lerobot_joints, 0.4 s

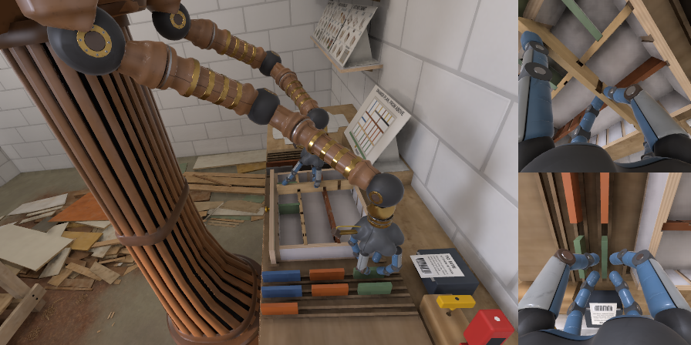R joints -42 57 104 81 -58 -73 -94, 674 -286 93, 0 0 -100, 70 72 0, 34, tips 0 -27 179, 27 0 179, 0 27 179, -27 0 179. L joints 41 61 -115 99 59 -73 -20, 559 106 115, -4 -3 -100, -2 100 -3, 5, tips 0 11 178, 133 0 168, 0 -13 179, -145 0 157. Torso joints 630. Base. Camera 456 -780 793, -12 82 -56, 99 5 -13
{"right_j1.pos": -42.3, "right_j2.pos": 57.3, "right_j3.pos": 104.3, "right_j4.pos": 81.2, "right_j5.pos": -58.3, "right_j6.pos": -73.0, "right_j7.pos": -93.7, "right_grip.pos": 18, "right_thumb_x.pos": 0.0, "right_thumb_y.pos": -26.9, "right_thumb_z.pos": 178.6, "right_index_x.pos": 27.0, "right_index_y.pos": -0.2, "right_index_z.pos": 179.1, "right_middle_x.pos": 0.2, "right_middle_y.pos": 26.9, "right_middle_z.pos": 178.6, "right_ring_x.pos": -26.9, "right_ring_y.pos": -0.4, "right_ring_z.pos": 178.5, "left_j1.pos": 41.2, "left_j2.pos": 61.4, "left_j3.pos": -114.6, "left_j4.pos": 99.3, "left_j5.pos": 58.8, "left_j6.pos": -72.6, "left_j7.pos": -20.0, "left_grip.pos": 3, "left_thumb_x.pos": 0.0, "left_thumb_y.pos": 11.1, "left_thumb_z.pos": 178.0, "left_index_x.pos": 132.6, "left_index_y.pos": 0.3, "left_index_z.pos": 168.4, "left_middle_x.pos": -0.1, "left_middle_y.pos": -13.4, "left_middle_z.pos": 179.2, "left_ring_x.pos": -145.0, "left_ring_y.pos": -0.3, "left_ring_z.pos": 157.3, "t1.pos": 630.3, "forward.pos": 0.0, "left.pos": 0.0, "turn_left.pos": 0.0}

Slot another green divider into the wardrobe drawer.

{"right_j1.pos": -42.3, "right_j2.pos": 57.3, "right_j3.pos": 104.3, "right_j4.pos": 81.1, "right_j5.pos": -58.3, "right_j6.pos": -73.0, "right_j7.pos": -93.6, "right_grip.pos": 17, "right_thumb_x.pos": 0.0, "right_thumb_y.pos": -26.8, "right_thumb_z.pos": 178.6, "right_index_x.pos": 27.1, "right_index_y.pos": -0.3, "right_index_z.pos": 179.1, "right_middle_x.pos": -0.4, "right_middle_y.pos": 27.2, "right_middle_z.pos": 178.3, "right_ring_x.pos": -26.7, "right_ring_y.pos": -0.4, "right_ring_z.pos": 178.6, "left_j1.pos": 41.1, "left_j2.pos": 60.6, "left_j3.pos": -115.0, "left_j4.pos": 98.0, "left_j5.pos": 58.2, "left_j6.pos": -71.8, "left_j7.pos": -20.4, "left_grip.pos": 0, "left_thumb_x.pos": 0.0, "left_thumb_y.pos": -17.2, "left_thumb_z.pos": 156.5, "left_index_x.pos": 129.5, "left_index_y.pos": 0.3, "left_index_z.pos": 170.5, "left_middle_x.pos": -0.1, "left_middle_y.pos": 29.8, "left_middle_z.pos": 142.1, "left_ring_x.pos": -136.7, "left_ring_y.pos": 0.1, "left_ring_z.pos": 163.9, "t1.pos": 630.3, "forward.pos": 0.0, "left.pos": 0.1, "turn_left.pos": 0.0}
